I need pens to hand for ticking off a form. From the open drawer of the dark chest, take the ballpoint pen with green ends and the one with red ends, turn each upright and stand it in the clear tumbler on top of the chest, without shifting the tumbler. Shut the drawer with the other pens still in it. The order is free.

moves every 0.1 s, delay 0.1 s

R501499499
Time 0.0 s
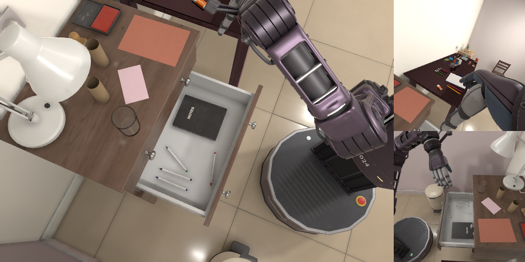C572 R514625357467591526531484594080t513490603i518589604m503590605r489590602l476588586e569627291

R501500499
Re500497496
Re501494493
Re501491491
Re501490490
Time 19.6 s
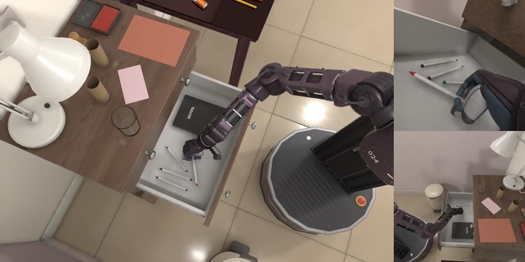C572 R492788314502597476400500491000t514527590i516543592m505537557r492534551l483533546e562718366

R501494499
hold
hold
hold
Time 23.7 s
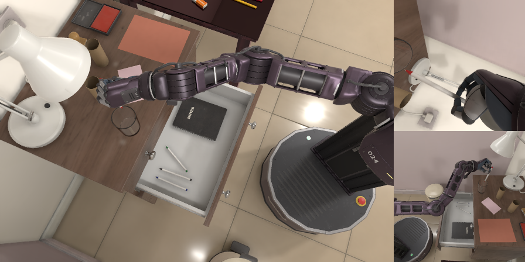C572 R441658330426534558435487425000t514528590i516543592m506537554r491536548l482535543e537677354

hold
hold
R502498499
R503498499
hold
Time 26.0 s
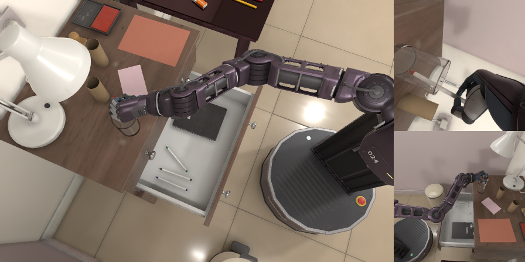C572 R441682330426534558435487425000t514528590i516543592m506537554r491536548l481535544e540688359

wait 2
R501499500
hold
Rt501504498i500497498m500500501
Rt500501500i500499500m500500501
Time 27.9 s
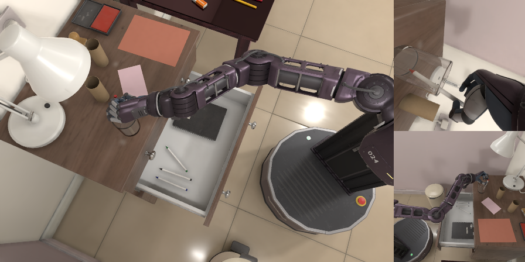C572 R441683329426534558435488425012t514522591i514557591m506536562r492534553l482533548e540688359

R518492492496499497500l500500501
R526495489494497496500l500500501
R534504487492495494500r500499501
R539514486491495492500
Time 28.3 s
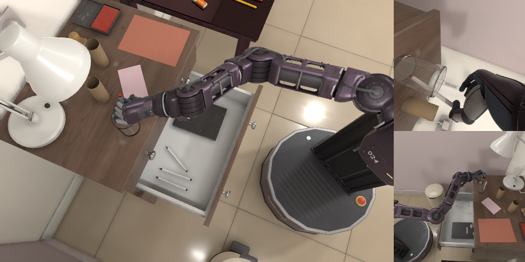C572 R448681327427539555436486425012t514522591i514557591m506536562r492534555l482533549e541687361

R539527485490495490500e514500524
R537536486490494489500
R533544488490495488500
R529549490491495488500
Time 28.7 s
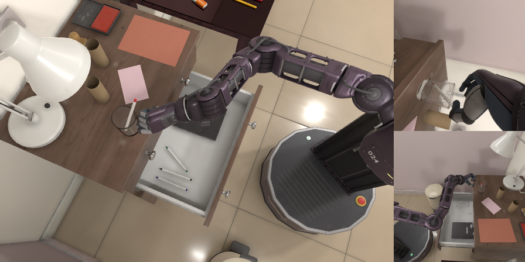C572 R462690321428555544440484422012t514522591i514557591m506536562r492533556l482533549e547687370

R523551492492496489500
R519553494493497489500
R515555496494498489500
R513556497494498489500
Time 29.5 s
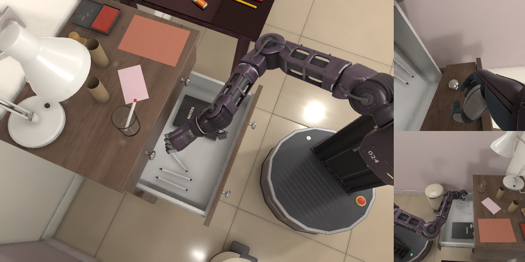C572 R477734316446580526441486421012t514522591i514557591m506536562r492533556l482533549e554696376

R500557503498502491500
R498557503498504492500
R495556505498505493500
R492555506498506492500
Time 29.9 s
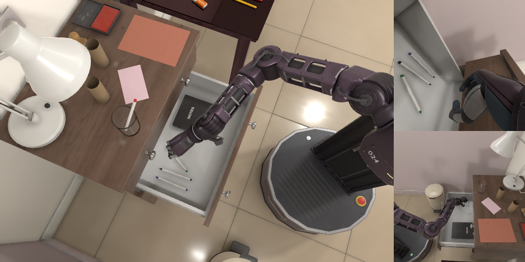C572 R477758317457587525437491423012t514522591i514557591m506536562r492533556l482533549e555705371

R489553508497508491500
R487550509497510490500
R489539509495509489500
R492523506494507490500
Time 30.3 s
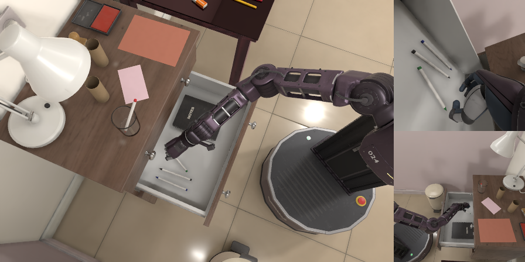C572 R473780320471593525428496431012t514522591i514557591m506536562r492533556l482533549e553714359

R495511504495504493500
R498506502496502495500
hold
hold
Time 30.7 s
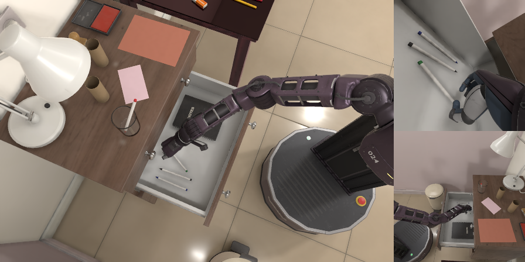C572 R471787322484597520424500436012t514522591i514557591m506536562r492533556l482533549e550714351

R501498500500500500500
hold
hold
hold
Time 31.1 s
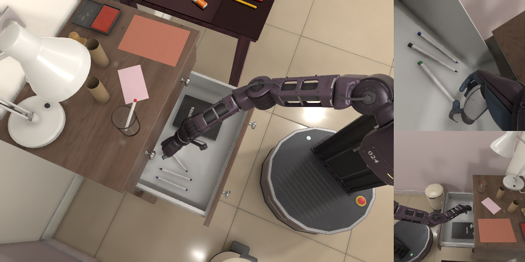C572 R471787322485597519423500436012t514522591i514557591m506536562r492533556l482533549e550714351

R500499499e503506497
Re507511495
Re509514493
Re509514492
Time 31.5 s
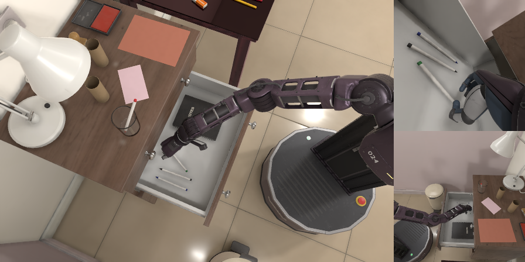C572 R471787322485597519423500436012t514522591i514557591m506536562r492533556l482533549e551716350

Re509514490
Re508513488
Re507512486
Re507511485
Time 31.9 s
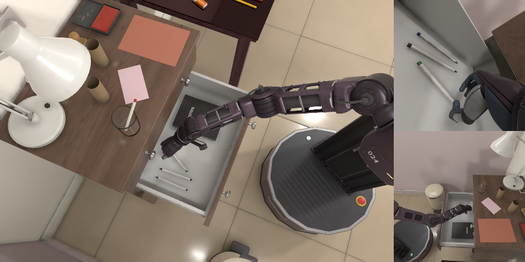C572 R471787322485597519423500436012t514522591i514557591m506536562r492533556l482533549e554722346

Re506510484
Re505509483
Re504508482
Re503506481
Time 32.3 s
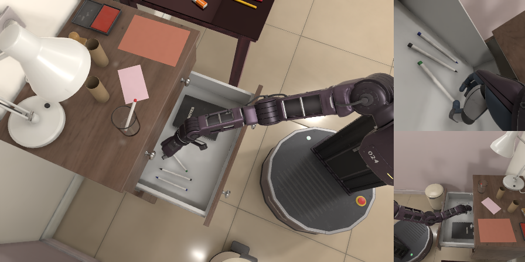C572 R471787322485597519423500436012t514522591i514557591m506536562r492533556l482533549e557726340

Re502504480
R501499500e501502479
Re500501479
Re499499479
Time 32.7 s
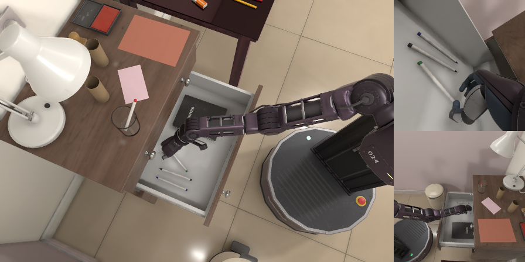C572 R471787322485597519423500436012t514522591i514557591m506536562r492533556l482533549e558728332

Re497498480
Re496496480
Re496495483
R500501499
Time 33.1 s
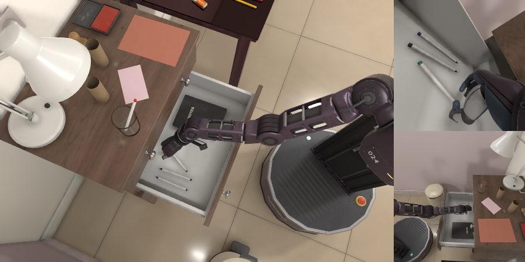C572 R471787322484597518423500436012t514522591i514557591m506536562r492533556l482533549e558727324

R500504500
R499505501
R499504500
R499504500
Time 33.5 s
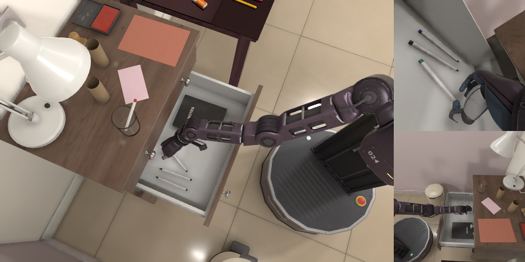C572 R470789322485597519423500436012t514522591i514557591m506536562r492533556l482533549e556726322

R499504500
R499504500
R499504500
R500505500
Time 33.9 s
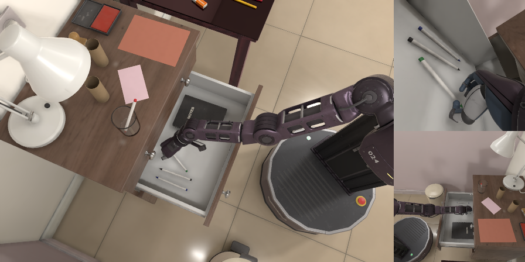C572 R470791322485597519423500436012t514522591i514557591m506536562r492533556l482533549e554724324

R501504500
R501504500
R501504500
R500504500
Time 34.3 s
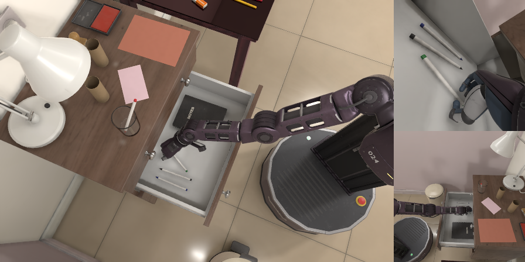C572 R470793322484597519423500436012t514522591i514557591m506536562r492533556l482533549e553723325

R501503500
R501502500
R501503500
R501499500i500500501
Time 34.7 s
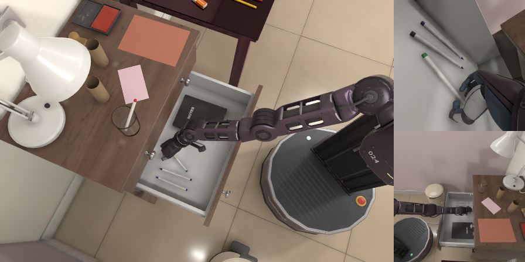C572 R470795322484597519423500436012t514522590i514557591m506536562r492533556l482533549e551721326

hold
hold
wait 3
Rt500505500i500495500
R501501499
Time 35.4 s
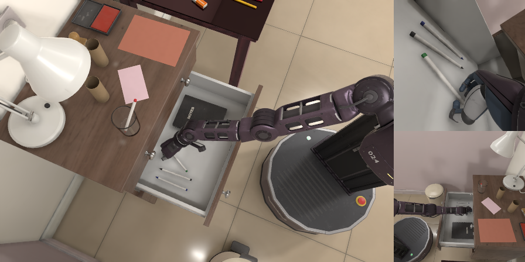C572 R470794322484597519423500436012t514522590i514557591m506536562r492533556l482533549e552721326

Ri501495500
Ri500495501
hold
Rt500501500i500496501
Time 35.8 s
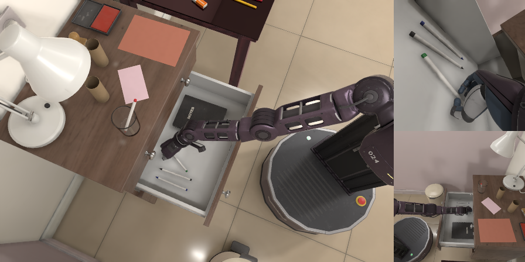C572 R469794322484597519423500436004t514527591i515550591m506536562r492533556l482533549e551721326

R502501500t500502500i500495500
Rt500503500
Rt500504500i500496500
Rt500501499i500499500
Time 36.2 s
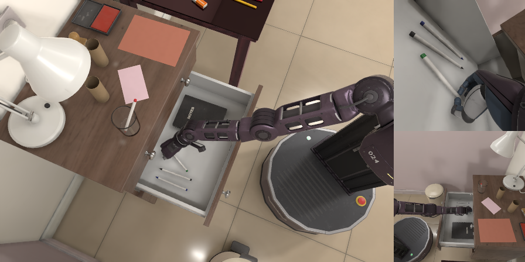C572 R469794322484597519423500436000t514529591i516546591m506536562r492533556l482533549e551721326

Rt501504498i501496498m500500499r500501498l501500499
Rt501507496i501493496m500500497r500500497l501500498
R502498500
R502495500t501508496i501492496m500500497r500500498l500500498
R501490500t501507497i501493497m500500497r500500498l500500498
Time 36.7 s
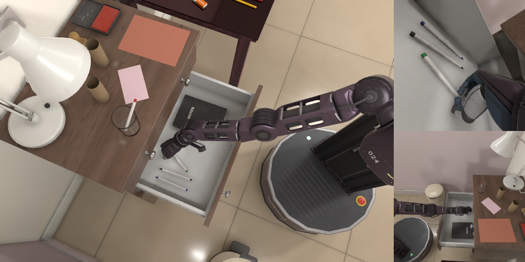C572 R470794322485597519423500436000t514529590i516546591m506537560r492534553l482533548e552721326

R501485499t501504498i501496498r500500498
R502482499t501503499m500500497r500500498l500500498
R503482499r500500498
R504485499m500501498r500501498l500501499
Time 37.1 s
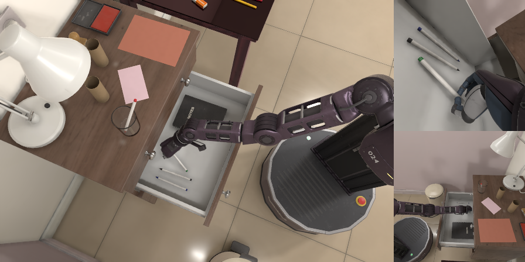C572 R470789322484597519423500436000t515529590i516545592m506537556r492533551l482533546e555725323

R503488499l500501499
hold
hold
hold
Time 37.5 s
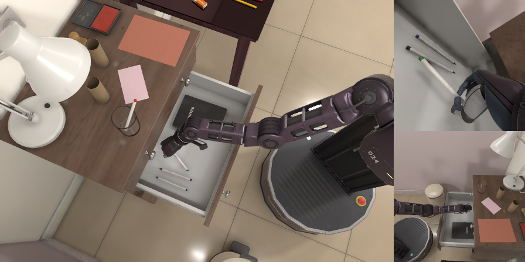C572 R471785322484597519423500436000t515529590i516545591m506537554r492534549l482534544e558727321

hold
hold
hold
R500499499
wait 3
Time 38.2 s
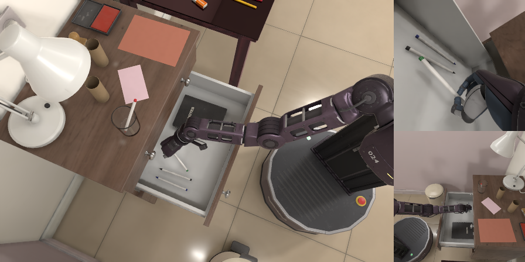C572 R471785322485597519423500436000t515529590i516545591m506538554r492534549l482534544e558727321

R501498500501499501500
R503496499503499503500
R505492496506498506500
R508487493508498508500
R512476489509497511500
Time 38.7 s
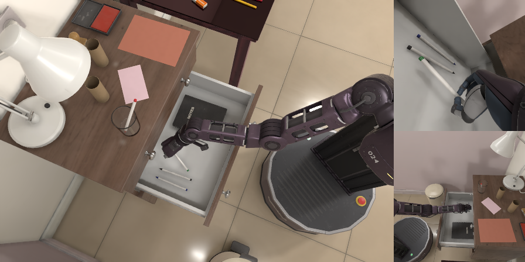C572 R471784321480595522424500435000t515529590i516545591m506538554r492534549l482534544e560729320

R516465485510497514500
R516455483510498515500t500504498i501496497r500501499e534519492
R512450483508498514500t500505498i501495497m500500499l500501499e526515507
R507448483506498513500t500506497i501494496r500501499e514511518
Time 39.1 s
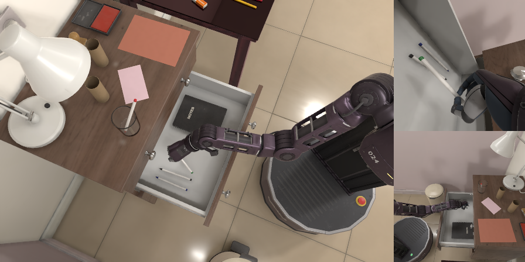C572 R476771316464587534427496432000t515529590i516545591m506538554r492535549l482534544e573737313

R503448485506498512500i501493496r500501499e503506522
R499447487506498511500t501507497m500500499e494501526
R496446488505497511500t501508496i501492495r499501499e486495526
R494446490505497511500i501491495e482492517
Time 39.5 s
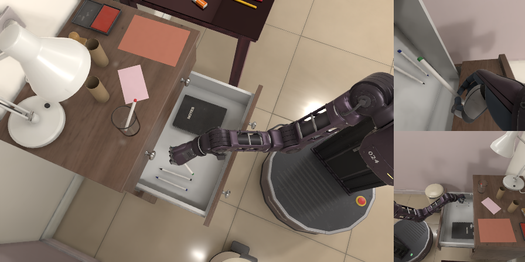C572 R477749311449576540430490429000t514529590i516545591m506538553r492536548l482535543e576739321

R492446491505497510500
R489447493505498509500t501507498i501493496r500500499
R487447494505498509500t501504499i497496497
R486447496506498509500t502503499
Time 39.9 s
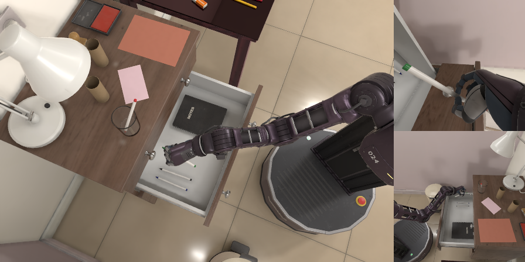C572 R473728307437565542435485426000t514530590i520544591m506538553r491536547l482535543e568735325

R485448497506498509500i499496497m500500501r500500501
R484448498506498508500
R482448499506498508500t500504498l501499501
R481448500507498507500t500504499m500500501
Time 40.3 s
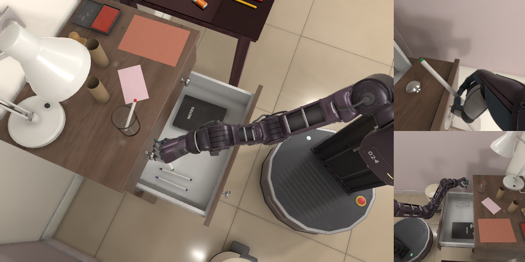C572 R467706306429554546438484423000t515529591i516545591m506537553r491536548l482535543e558727324

R481448501507498507500t500505498e474469497
R481449503507498506500t500506498i500495497e475467497
R479449504507498505500t501507497i501494496m500500499r500500499l500501499
R478451507508499504500i501493496
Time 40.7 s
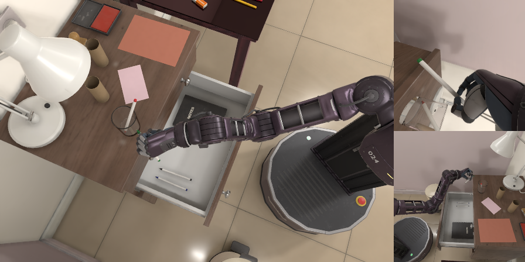C572 R458685306424543548442486420000t515529591i516545591m506537554r491536548l482534544e547715323

R478450509509500503500t501508496i502492495
R477453514510501501500
R477458520511502499500
R477473526512502498500
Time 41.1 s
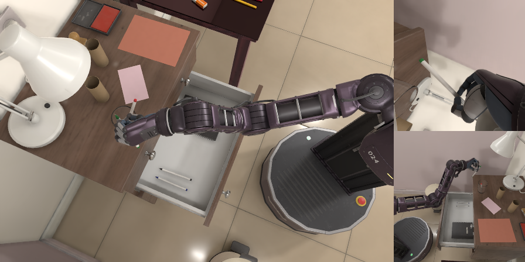C572 R449666310422534553442495419000t515529591i516545591m506537553r491536547l482535543e538698323

R479489528512502499500
R481500525510500501500
R485503518508499503500
R491503510505499503500t500506497i501494496m500500499
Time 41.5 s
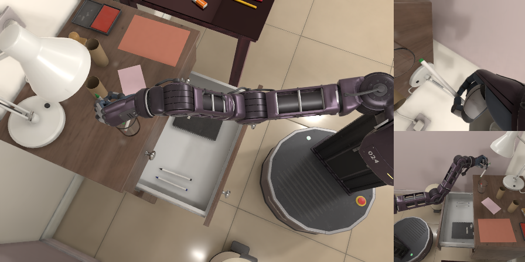C572 R439659321424526560440508420000t515529591i516545591m506537553r491536547l482535543e534686327

R496501505503500502500t500503499i501496498
Rm500500501
R501499500500500501500r500500501l500499501
hold
